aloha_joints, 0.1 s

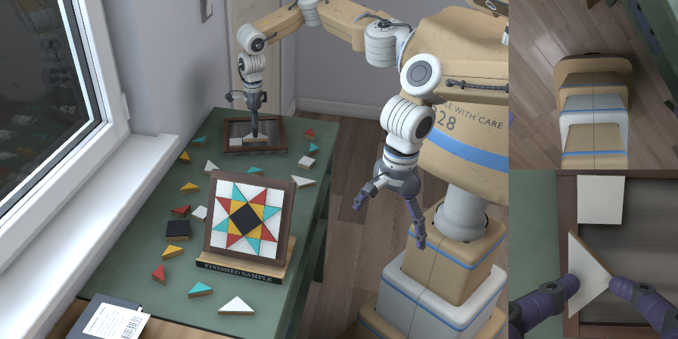R joints 76 108 -99 90 -67 5 -157, 125 -657 895, 0 1 -100, -64 -77 -1, 23, tips 0 -19 146, 0 21 147. L joints 122 -13 -106 81 -71 34 -85, 347 -11 1073, 0 0 -100, 0 -100 0, 126, tips 0 75 146, 0 -74 147. Torso joints 555. Base. Camera 985 342 1730, -52 -61 -60, -75 66 -3
[2.128, -0.225, -1.858, 1.418, -1.235, 0.587, -1.475, 1.00, 0.000, 0.075, 0.146, 0.000, -0.074, 0.147, 1.326, 1.881, -1.735, 1.576, -1.163, 0.085, -2.740, 0.18, 0.000, -0.019, 0.146, 0.000, 0.021, 0.147, 0.555, 0.000, 0.000, 0.000]

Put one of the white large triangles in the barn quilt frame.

[2.128, -0.224, -1.858, 1.419, -1.235, 0.586, -1.475, 1.00, 0.000, 0.075, 0.146, 0.000, -0.074, 0.147, 1.312, 1.881, -1.745, 1.555, -1.142, 0.084, -2.781, 0.06, 0.000, -0.005, 0.141, 0.000, -0.001, 0.138, 0.555, 0.000, 0.000, 0.000]
